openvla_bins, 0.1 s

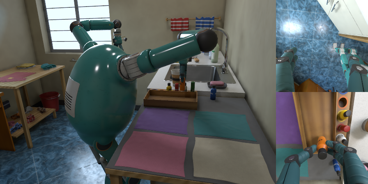R 260 -78 1263, 3 94 34, 24 -34 91, 22, tips 0 -21 145, 12 17 147, -12 18 146. L -152 -293 1725, 4 94 35, 54 27 -80, 126, tips 0 75 145, 12 -74 147, -12 -74 147. Base. Camera 524, -4 -94 -35

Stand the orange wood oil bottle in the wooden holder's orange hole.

117 126 134 128 128 128 13 128 127 128 128 129 128 128 128 128 128 128 128 128 128 128 255 128 128 128 128 128 128 128 128 128 128 128 128
